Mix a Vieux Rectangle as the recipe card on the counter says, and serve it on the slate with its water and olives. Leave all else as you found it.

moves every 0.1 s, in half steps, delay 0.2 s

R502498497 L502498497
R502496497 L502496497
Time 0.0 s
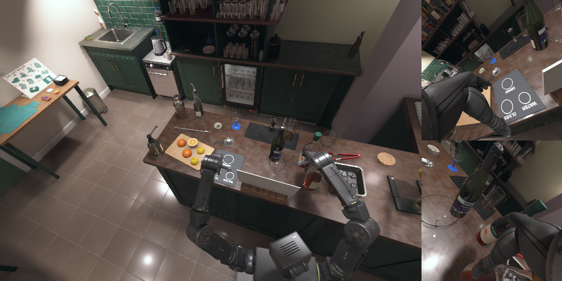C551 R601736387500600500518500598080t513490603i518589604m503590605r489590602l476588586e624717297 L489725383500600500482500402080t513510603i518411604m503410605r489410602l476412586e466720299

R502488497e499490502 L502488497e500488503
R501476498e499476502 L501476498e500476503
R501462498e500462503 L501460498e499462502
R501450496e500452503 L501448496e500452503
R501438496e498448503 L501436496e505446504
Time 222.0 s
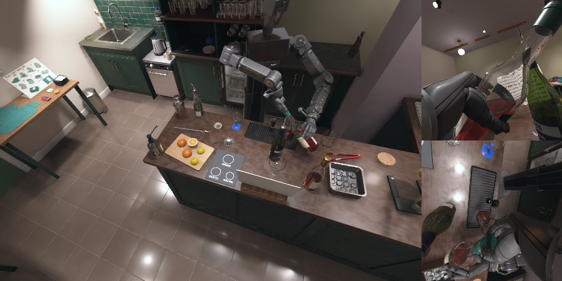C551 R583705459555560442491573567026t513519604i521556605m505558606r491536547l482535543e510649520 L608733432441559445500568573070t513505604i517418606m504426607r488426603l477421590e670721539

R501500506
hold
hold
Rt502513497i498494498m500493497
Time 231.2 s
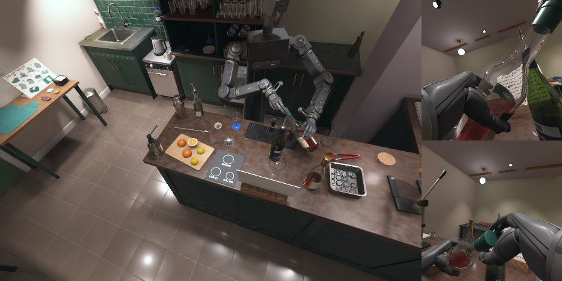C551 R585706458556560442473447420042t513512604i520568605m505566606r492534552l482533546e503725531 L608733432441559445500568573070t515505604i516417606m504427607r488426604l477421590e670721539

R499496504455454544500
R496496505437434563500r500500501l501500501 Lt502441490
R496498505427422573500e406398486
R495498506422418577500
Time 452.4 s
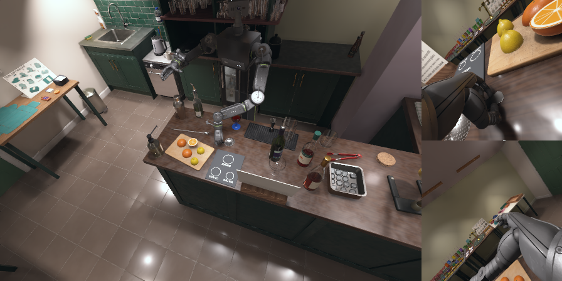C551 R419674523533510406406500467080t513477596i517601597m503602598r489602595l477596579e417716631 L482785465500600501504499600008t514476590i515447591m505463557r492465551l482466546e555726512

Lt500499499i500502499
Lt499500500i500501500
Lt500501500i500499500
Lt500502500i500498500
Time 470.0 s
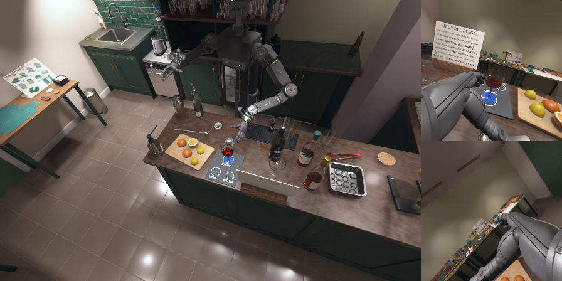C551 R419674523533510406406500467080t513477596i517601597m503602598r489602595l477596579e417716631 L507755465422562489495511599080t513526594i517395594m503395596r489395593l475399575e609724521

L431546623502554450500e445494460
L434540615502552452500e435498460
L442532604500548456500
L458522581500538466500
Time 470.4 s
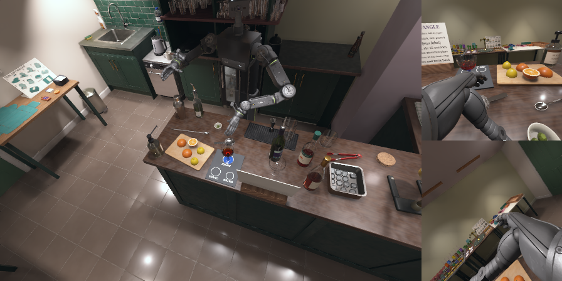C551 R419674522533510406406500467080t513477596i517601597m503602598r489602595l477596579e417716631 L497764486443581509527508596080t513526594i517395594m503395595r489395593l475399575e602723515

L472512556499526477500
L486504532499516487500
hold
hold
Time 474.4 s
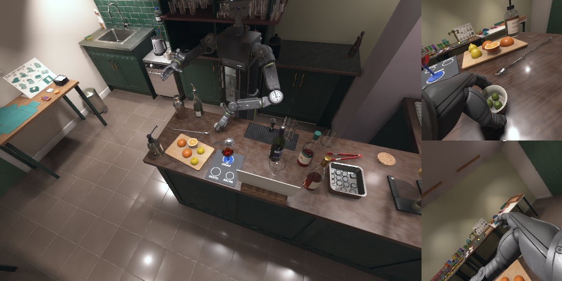C551 R419674523533510406406500467080t513477596i517601597m503602598r489602595l477596579e417716631 L485780502465591520548499588052t513493604i520429605m505427605r492466556l482467550e587730515

Lt500501500m500505500
Lt500499500i500501500m500501500
Lt500493500i500504500m500502499r500500499l500500499
Lt500487499i500506500m500504499r500500497l500500498
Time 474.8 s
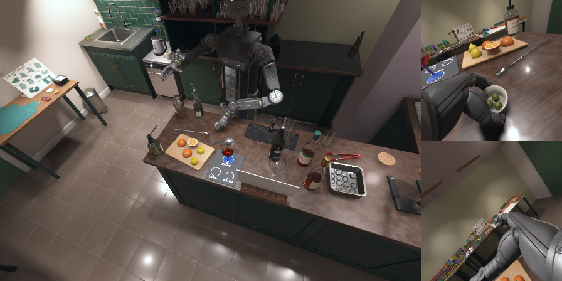C551 R419674523533510406406500467080t513477596i517601597m503602598r489602595l477596579e417716631 L485780502465591520548499588049t513492605i520429605m505431606r492466556l482467550e587730515

Lt500487499i499506500m500505499l501500498
Lt500487499i499507500m500507499l501500498
Lr500500498l501500498
Lr500500498
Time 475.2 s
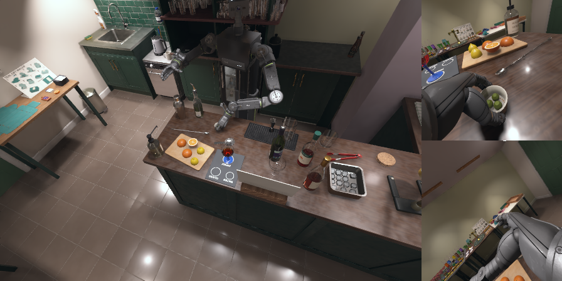C551 R419674523533510406406500467080t513477596i517601597m503602598r489602595l477596579e417716631 L485780502465591520548499588047t513490605i520431605m505430605r492466553l482467548e587730515

Lr500500498l500500498
hold
L502492501t501487498r500500498l500500498
L502480501
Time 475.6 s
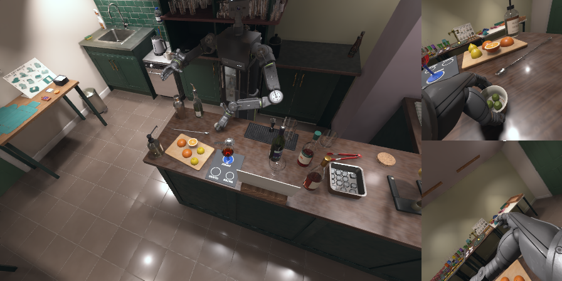C551 R419674523533510406406500467080t513477596i517601597m503602598r489602595l477596579e417716631 L485780502464591520548499588046t513490605i520431606m505431605r492466551l483467546e587730515

L501458498e500482483
L500436497r500499498l500499499e499474477
L492414484499498502500e492468470
L482396467500496500500e480462466
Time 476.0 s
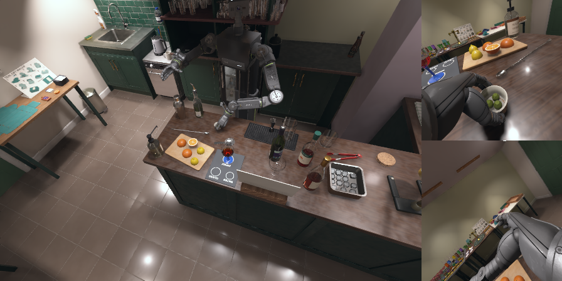C551 R419674523533510406406500467080t513477596i517601597m503602598r489602595l477596579e417716631 L485776501465591520548499588046t513490604i520431606m505431605r492466549l482467545e587728513

L474386451500494500500e467458461
L467378439500492500500i500507499r499499499l500499499e458454459
L464378437500490500500e452452460
L465376435500490500500
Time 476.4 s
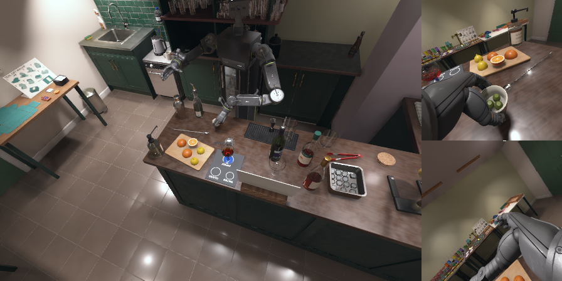C551 R419674523533510406406500467080t513477596i517601597m503602598r489602595l477596579e417716631 L481759495464591519545499589046t513490604i520431606m505431605r492466548l482466544e583721507

L465376435500490500500
L465376435499492502500e447432461
L465376435499492502500e450406456
L465376435499492502500e455388457
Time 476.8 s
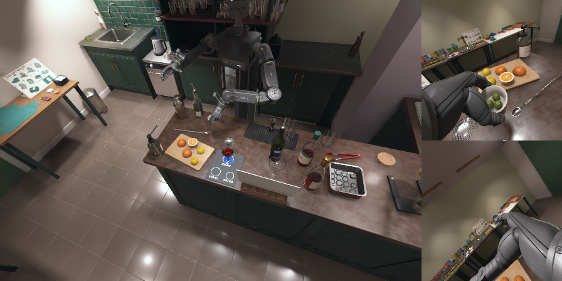C551 R419674523533510406406500467080t513477596i517601597m503602598r489602595l477596579e417716631 L475739484463591517540499592046t513490604i520431605m505431605r491465547l482465543e575712501

L465376435500490500500e453384466
L467376437500490500500e449386475
L467374437500490500500e449390485
L467374437497490500500e443396493
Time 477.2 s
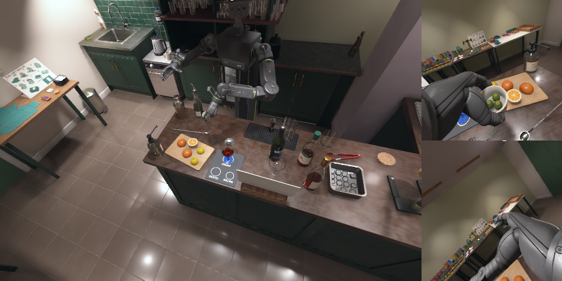C551 R419674522533510406405500467080t513477596i517601597m503602598r489602595l477596579e417716631 L468719473462591515536499593046t513490604i520431605m505431605r491465547l482465543e567694495

Re500500497 L467380439497492500500e442404502
L471392444499492502500e443414508
L477412456499494502500e450434511
L486436468
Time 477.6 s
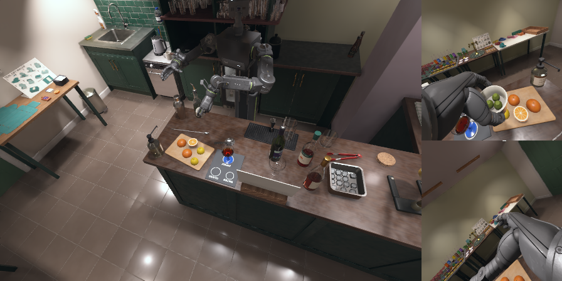C551 R419674523533510406405500467080t513477596i517601597m503602598r489602595l477596579e417716631 L462699462462591513531499595046t513490604i520431605m505431605r491465547l482465543e558677495

L493462483
hold
hold
L504498501500498500500
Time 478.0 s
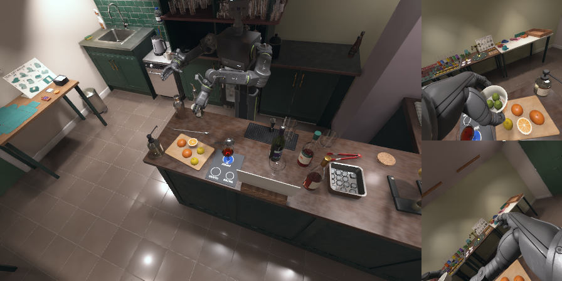C551 R419674523533510406406500467080t513477596i517601597m503602598r489602595l477596579e417716631 L459688457461591512529499596046t513490604i520431605m505431605r491465547l482465543e553671496

hold
L503498502
hold
Lt502487499m500506499r500499500 B499497502
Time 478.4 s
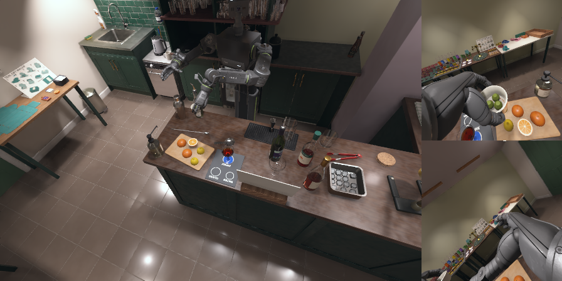C551 R419674523533510406406500467080t513477596i517601597m503602598r489602595l477596579e417716631 L459688456461591512528499596046t513490604i520431605m505431605r491465547l482465543e553671496

B499491506
B498485510
B497479513
B496473516
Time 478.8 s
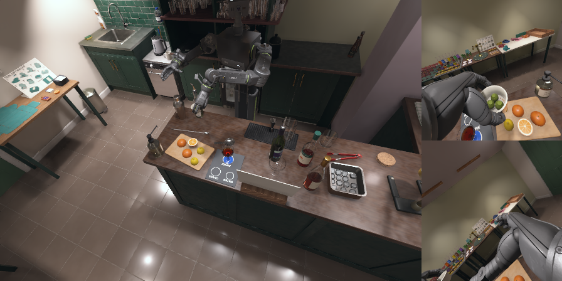C551 R419674522534510406406500466080t513477596i517601597m503602598r489602595l477596579e414716631 L460688457461591512527499596046t513490605i520431605m505431605r491464547l482465543e552671498

B496467520
B495463523
B494458526
B494453529
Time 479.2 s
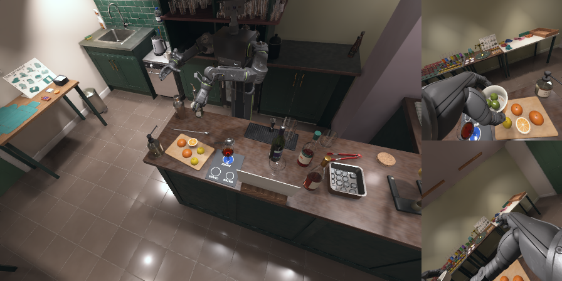C551 R415674525538510408408500461080t513477596i517601597m503602598r489602595l477596579e404716633 L459688461460591510522499598046t514490605i520431605m505431605r491464547l482465543e549671508

B494449532
B493446535
B493442537
B493439538
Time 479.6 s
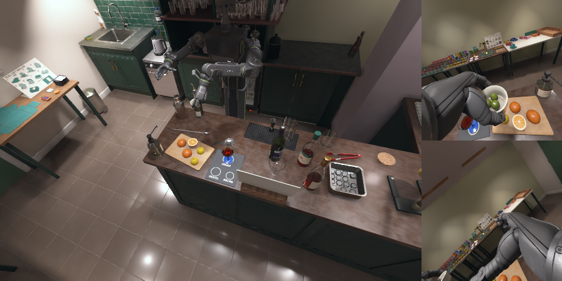C551 R408674528547510412412500453080t513477596i517601597m503602598r489602595l477596579e386716635 L457688468459591506513499599046t514490605i520431605m505431605r491464547l482465543e542671524

B492437539
B492435540
B492434541
B492433542
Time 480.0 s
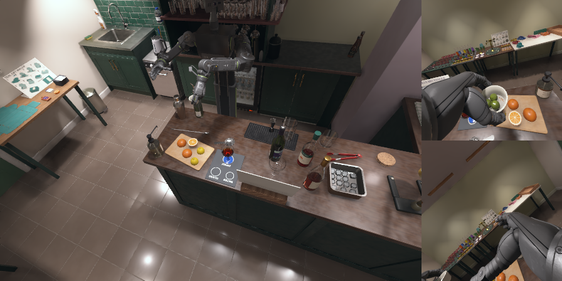C551 R398674531556510418418500443080t513477596i517601597m503602598r489602595l477596579e364716635 L454688477459591501502499600046t514490605i520431605m505431605r491464547l482465543e532671543

B492433542
B492434542
B492435541
B493436540
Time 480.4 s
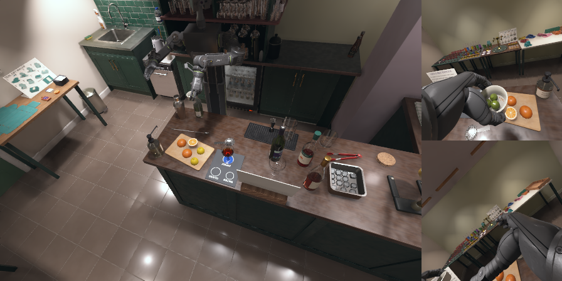C551 R387674533566510426425500434080t513477596i517601597m503602598r489602595l477596579e341716631 L450688487459591496489499599046t514490605i520431605m505431605r491464547l482465543e519671561

B493438539
Lt500487498 B493441537
B493444535
B493447533
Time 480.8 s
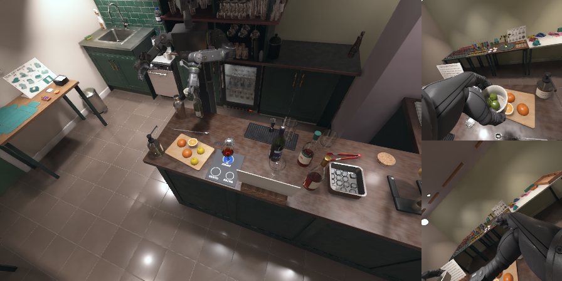C551 R377674533574510434434500425080t513477596i517601597m503602598r489602595l477596579e320716626 L444688495460591491478499597046t514490605i520431605m505431605r491464547l482465543e505671577

B494451531
B494456528
B495461525
B495466521
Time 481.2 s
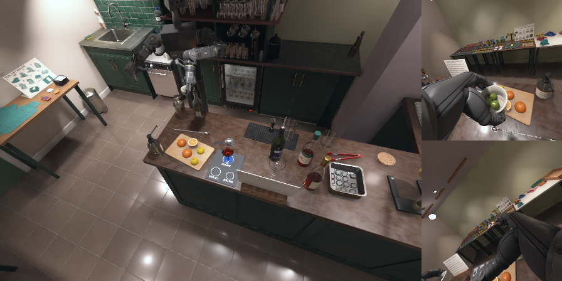C551 R369674532581510441441500419080t513477596i517601597m503602598r489602595l477596579e304716619 L439688501461591488468500595046t513490604i520431605m505431605r491464547l482465543e493671588

B496471518
B497477515
B498482511
B498488507
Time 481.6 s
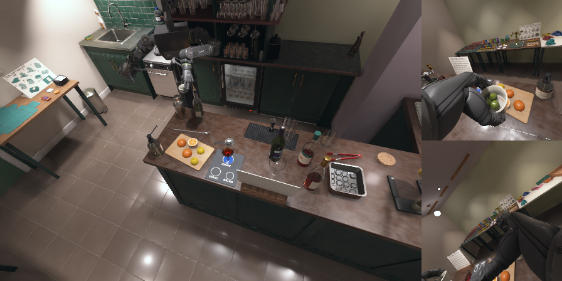C551 R364674531584510447446500416080t513477596i517601597m503602598r489602595l477596579e295716615 L436688504462591485463499593046t513490604i520431605m505431605r491464547l482465543e485671594

hold
B500497503
B501493505
B502486510
